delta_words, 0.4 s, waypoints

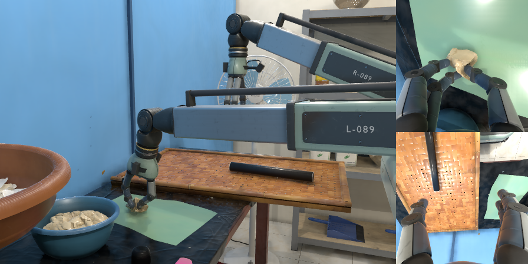R 123 134 1181, 0 100 0, -36 0 -93, 126, tips 0 -75 146, 12 74 147, -12 74 147. L -171 380 986, -22 96 17, 86 28 -42, 12, tips 0 12 145, 12 -29 146, -12 -5 147. Camera 415, 0 18 98, 100 0 0

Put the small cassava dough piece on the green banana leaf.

R right 0 L right 1 down 1 away 3 close 4t500498499i500501500m500502499
